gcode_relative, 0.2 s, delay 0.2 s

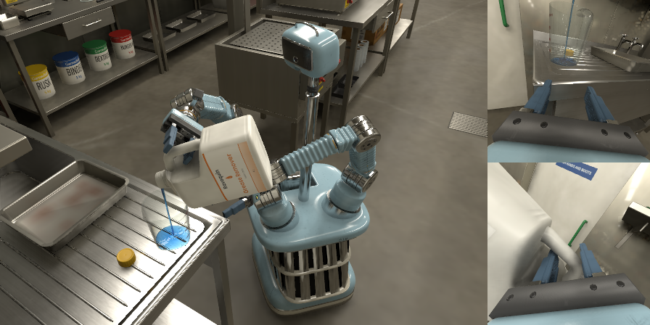R 398 -506 1207, 98 -19 0, -15 -73 67, 42. L 292 -416 898, 40 -91 -10, -92 -40 0, 64. Camera 1083 -486 1704, -77 15 -63, 22 97 -4

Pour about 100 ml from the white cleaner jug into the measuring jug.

T1 G91 G1 X0.0 Y0.0 Z0.0 A0.0 B0.0 C0.0 S0.0
